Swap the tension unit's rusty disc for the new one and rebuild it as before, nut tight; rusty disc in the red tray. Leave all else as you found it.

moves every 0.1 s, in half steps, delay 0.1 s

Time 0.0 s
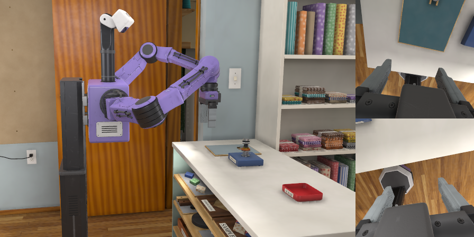C509 R528570631500600500522500402094e474550576 L538580747500600500522500402094e461503770

hold
B500500498
B500500494
B500500488
B500500481
B500500475
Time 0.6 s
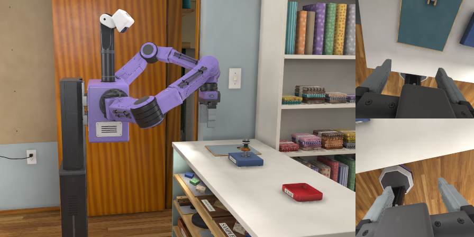C509 R526570628500600500520500402094e471550574 L539580744500600500520500402094e463503769

L500500497 B500500469
R499500499 B500500463
R499500499 B500500457
B500500452
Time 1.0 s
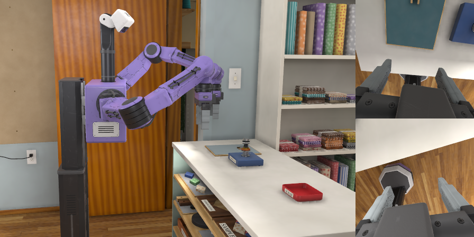C509 R520570618500600500510500401094e458550568 L543580732500600500510500401094e470503763

B500500447
R499500499 B500500442
B500500437
L500498497 B500500433
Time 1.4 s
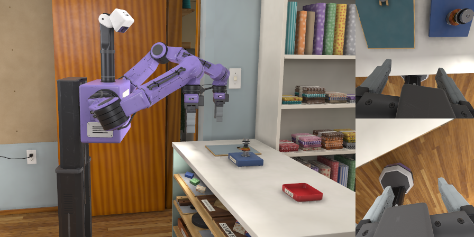C509 R506570601500600500495500400094e437550562 L547580710500600500495500400094e480503751

B500500429
R499498499 B500500425
B500500421
B500500418
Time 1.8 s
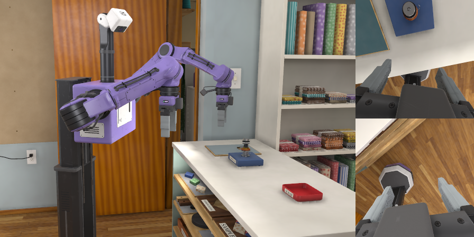C509 R481570580500600500472500404094e408550558 L547580677500600500472500404094e490503735

R497500500 B500500415
B500500413
B500500412
B500500411
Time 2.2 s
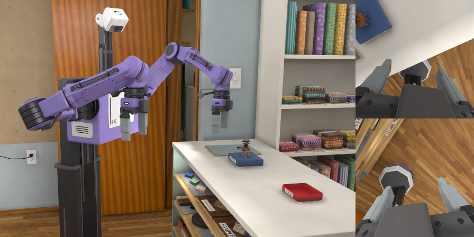C509 R451570565500600500449500414094e374550562 L538580643500600500449500414094e498503713

B500500409
B500500408
B500500408
B500500409
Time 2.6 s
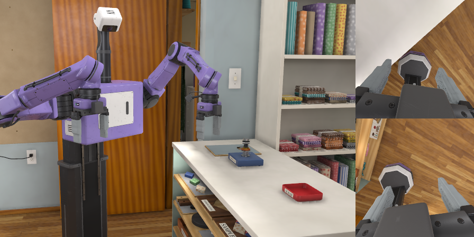C509 R421570559500600500431500428094e341550575 L523580615500600500431500427094e499503689

B500500410
B500500411
B500500413
B500500415
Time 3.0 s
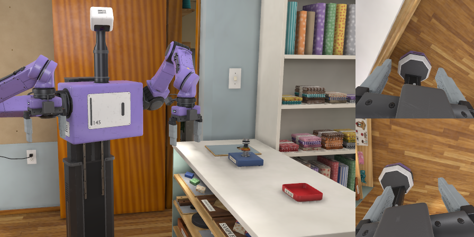C509 R386570560500600500415500447094e313550595 L499580588500600500415500447094e495503666

B500500417
B500500420
B500500424
B500500428
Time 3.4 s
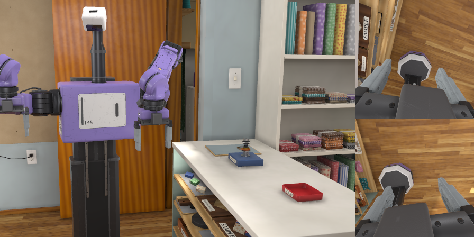C509 R355570569500600500405500469094e293550619 L471580569500600500405500469094e486503647

L501500501 B500500432
B500500436
B500500441
R503500500 B500500445
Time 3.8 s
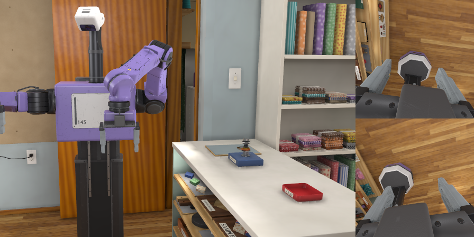C509 R329570582500600500401500489094e281550642 L444580559500600500401500489094e476503633

B500500451
B500500456
L503500500 B500500462
R501498499 B500500468
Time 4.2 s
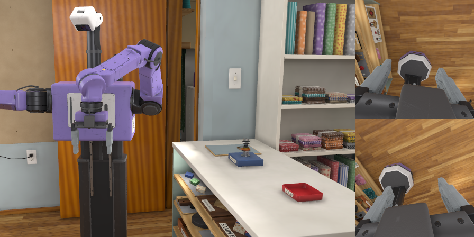C509 R317570592500600500400500501094e275550658 L427580555500600500400500501094e467503625

B500500474
L503500500 B500500480
B500500486
R504500499 L503500500 B500500493
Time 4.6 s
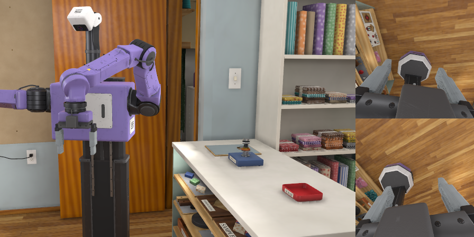C509 R310570599500600500400500508094e273550666 L418580554500600500400500508094e463503621

B501500500
B505500509
R501500499 B510500519
B517500530
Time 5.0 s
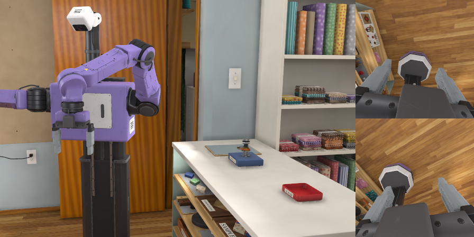C509 R311570597500600500400500507094e274550662 L419580554500600500400500507094e464503620

L504504496 B522501540
R503502494 B527501550
R504500496 B532502557
L504500501 B536502563
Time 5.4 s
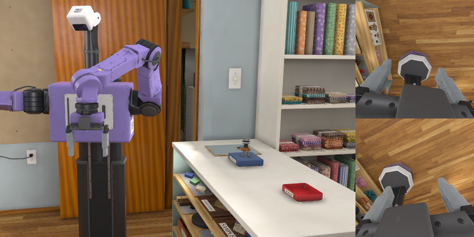C509 R323570577500600500400500496094e279550634 L435580546500600500400500495094e473503618

B540502570
R503500497 B542503575
L503500500 B545503581
R504500499 B547504584
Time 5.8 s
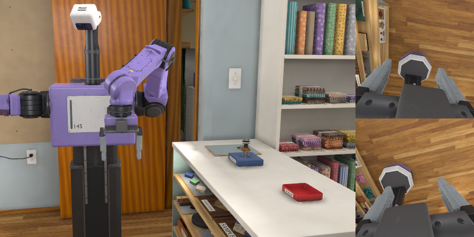C509 R349570545500600500403500475094e295550591 L465580539500600500403500475094e488503617

B548504585
B549504586
B548504584
B547504582
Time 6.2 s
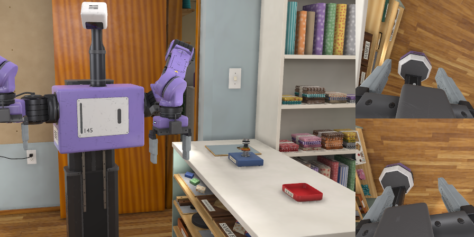C509 R393571513500600500414500450094e325550547 L507580538500600500414500450094e506503619

B545504580
B543503575
B540503569
B536503563
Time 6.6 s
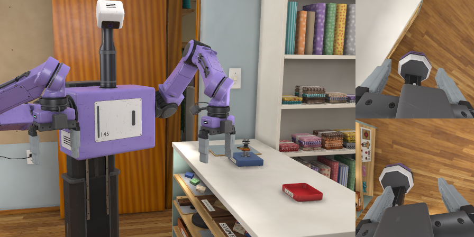C509 R434571496500600500427500432094e360550515 L540580546500600500427500432094e520503625

B532502556
R497498503 L499498501 B527502546
B522501537
B516501530
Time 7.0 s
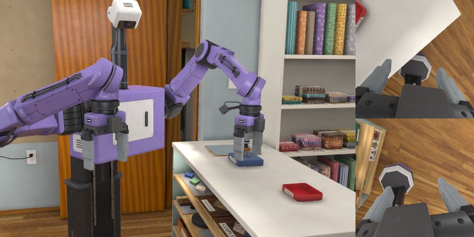C509 R460571491500600500436500423094e386550498 L558581554500600500436500423094e529503630

L496498499 B511501520
R494498500 B505501511
R493498501 L496498499
hold
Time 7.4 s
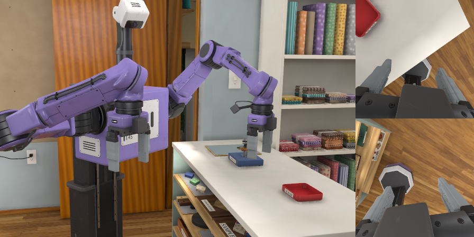C509 R469570490500600500440500420094e392550495 L564581557500600500440500420094e531503631

hold
hold
hold
L501500516500508500500 B500500500
